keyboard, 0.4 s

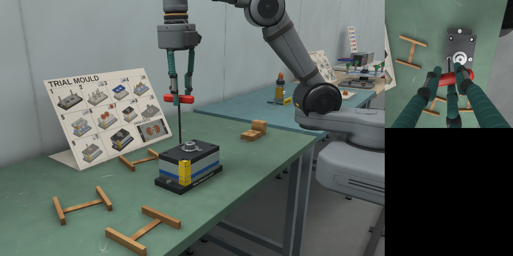R -37 183 859, 2 100 1, 99 -3 12, 29. Base. Camera 411, 0 30 95, 100 1 0

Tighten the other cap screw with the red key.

> d1 f7 e6 x9
